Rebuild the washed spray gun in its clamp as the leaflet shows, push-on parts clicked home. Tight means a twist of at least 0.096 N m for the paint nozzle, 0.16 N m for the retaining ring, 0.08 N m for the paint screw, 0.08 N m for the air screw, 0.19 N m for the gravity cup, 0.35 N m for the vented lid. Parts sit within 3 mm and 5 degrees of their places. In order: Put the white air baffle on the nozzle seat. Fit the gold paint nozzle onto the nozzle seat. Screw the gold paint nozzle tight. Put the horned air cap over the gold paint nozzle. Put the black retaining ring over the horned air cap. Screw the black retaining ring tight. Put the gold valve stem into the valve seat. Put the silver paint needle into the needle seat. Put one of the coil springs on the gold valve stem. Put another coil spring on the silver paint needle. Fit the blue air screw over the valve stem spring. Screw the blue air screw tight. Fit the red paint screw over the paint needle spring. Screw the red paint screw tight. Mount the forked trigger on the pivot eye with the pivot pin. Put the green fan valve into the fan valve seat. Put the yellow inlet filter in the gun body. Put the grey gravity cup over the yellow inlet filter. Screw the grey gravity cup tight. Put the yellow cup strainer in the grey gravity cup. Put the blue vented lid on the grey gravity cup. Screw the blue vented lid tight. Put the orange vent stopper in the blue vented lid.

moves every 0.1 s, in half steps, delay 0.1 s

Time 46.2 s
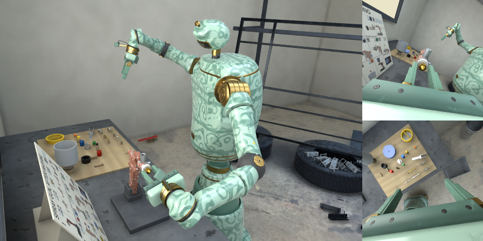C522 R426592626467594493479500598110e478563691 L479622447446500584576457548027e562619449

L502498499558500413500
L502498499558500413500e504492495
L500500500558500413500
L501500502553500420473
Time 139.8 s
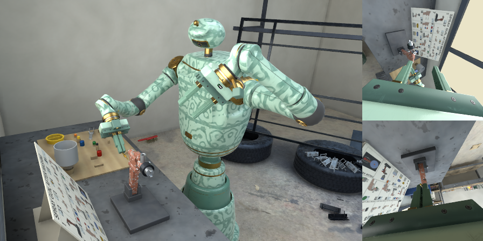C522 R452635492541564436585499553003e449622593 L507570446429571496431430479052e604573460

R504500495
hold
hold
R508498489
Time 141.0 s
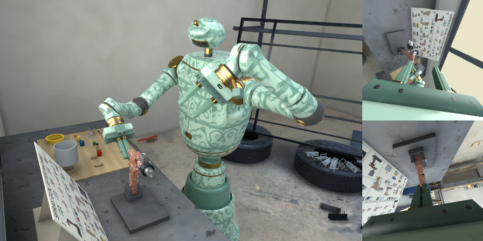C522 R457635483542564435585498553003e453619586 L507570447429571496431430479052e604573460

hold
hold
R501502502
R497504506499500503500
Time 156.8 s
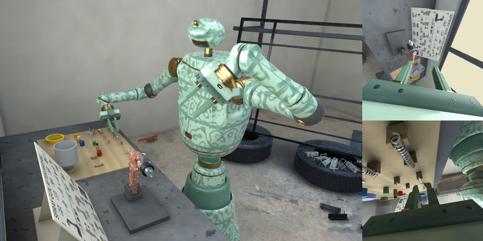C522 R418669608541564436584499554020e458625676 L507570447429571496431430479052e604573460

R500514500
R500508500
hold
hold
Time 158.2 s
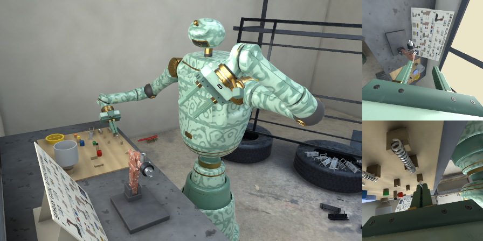C522 R418667608542564436584499554003e458624677 L507570447429571496431430479052e604573460

R505444475e488484504
R509432450e480484497
R514432429e475492484
R514436416e471500470
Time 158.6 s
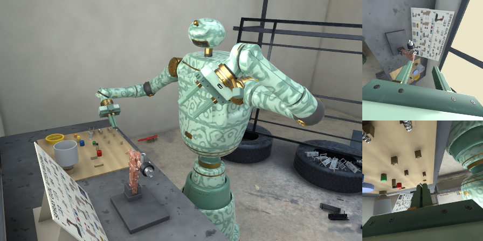C522 R419654598542565436584499554003e454621676 L507570447429571496431430479052e604573460

R515442408e469504458
R516448407e468508449
R517454405e469510442
R517458400e469512433
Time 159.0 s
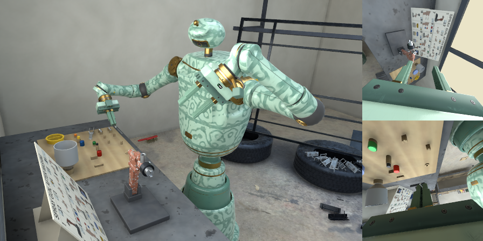C522 R423643577542565436584499554003e447623665 L507570447429571496431430479052e604573460

R517462400e470510427
R519466399e473508424
R521468398e477506419
R522470397497502499500e480504416
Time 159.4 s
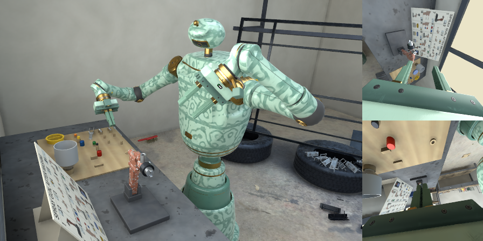C522 R427635555542564436584499554003e440624648 L507570447429571496431430479052e604573460

R522472397e485500413
R523474399e489496411
R527476397e494492408
R529478401e498492411
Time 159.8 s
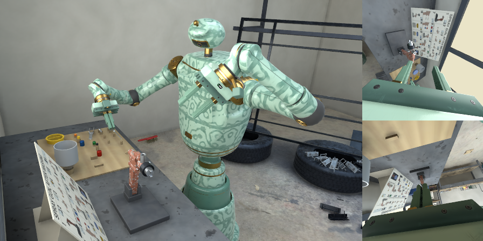C522 R432629532542564436584499554003e437623628 L507570446429571496431430479052e604573460

R528480408e504490418
R528484420e507490428
R525486437
R519492456
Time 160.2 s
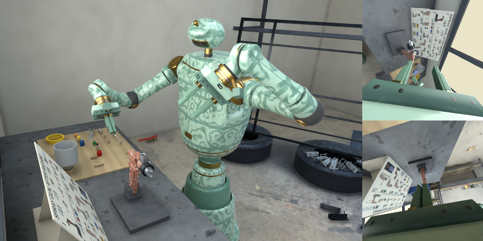C522 R438625515542564435584499554003e438620612 L507570446429571496431430479052e604573460

R508496477
R503500494498500501500
hold
hold
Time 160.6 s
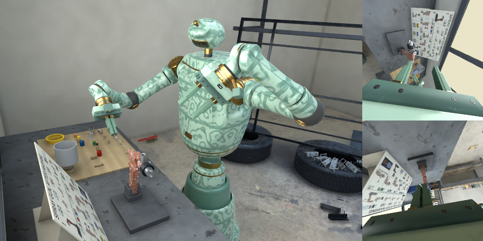C522 R439625512541564435585500553003e439620610 L507570447429571496431430479052e604573460

R500498500
Re482478514
Re466458529
Re461448532
R499496503e465444528
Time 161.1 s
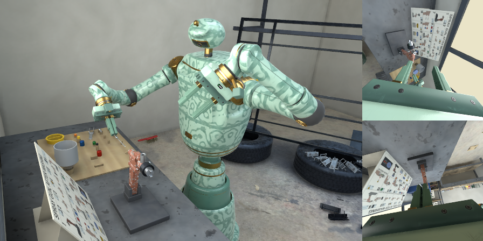C522 R439625512541564435585500553003e433613614 L507570446429571496431430479052e604573460

R498496501e468440526
Re473438521
Re477440517
Re480438513
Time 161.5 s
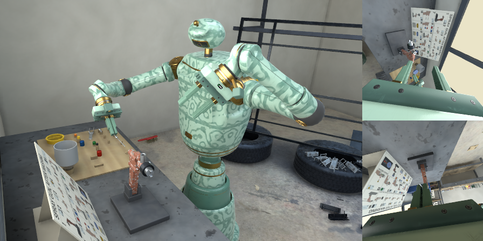C522 R439625512541564435584500554003e427599619 L507570446429571496432430479052e604573460

R500498500e484438508
R500496500498500501500e488438507
Re492448502
R499498503
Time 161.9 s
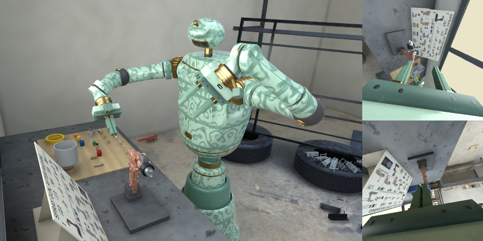C522 R439625512541564435585500553003e424587620 L507570446429571496432430479052e604573460

hold
hold
R504498498
R512498484
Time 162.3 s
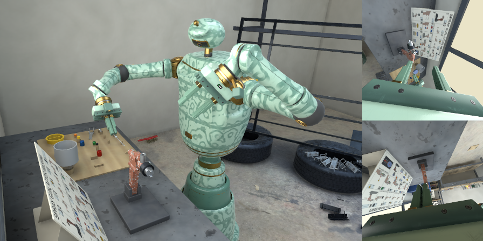C522 R439625512541564435585500553003e424586620 L507570446429571496431430479052e604573460

R523498470
R529498462
R529498464500502500500
R516498480
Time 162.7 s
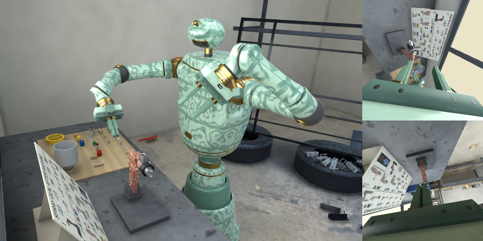C522 R444625505541564435584500554003e425585613 L507570446429571496431430479052e604573460

hold
R500498500500500500500
hold
R502498499
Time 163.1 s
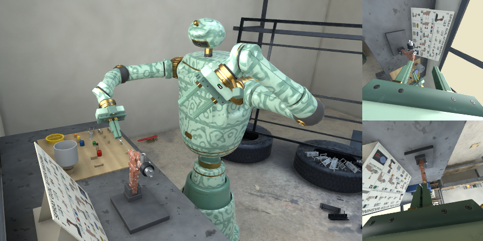C522 R445625503541564435585500553003e426585612 L507570447429571496431430479052e604573460

R510498488
R516498475
R522498468
R522498468
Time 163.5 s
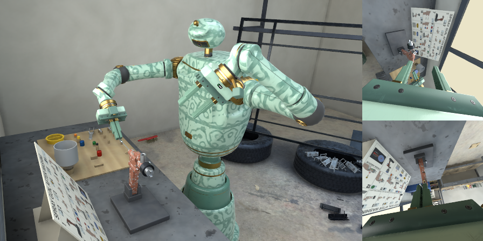C522 R447625500541564435585500553003e427585607 L507570447429571496431430479052e604573460

R520498469500500500500
R519498472
R516498478
R509500486
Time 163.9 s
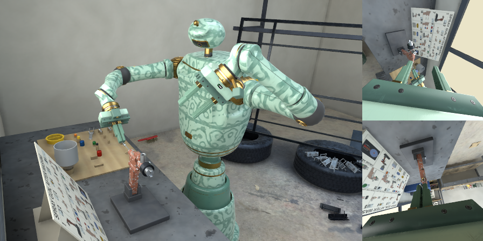C522 R452624493541564435585499553003e429585601 L507570446429571496431430479052e604573460

R507500492
R506498494
R503498496
hold
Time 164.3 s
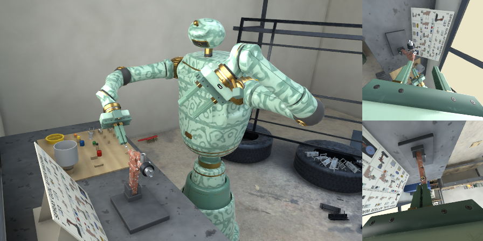C522 R453624491541564435585500553003e430585599 L507570446429571496431430479052e604573460

hold
hold
R508498489
R516498478
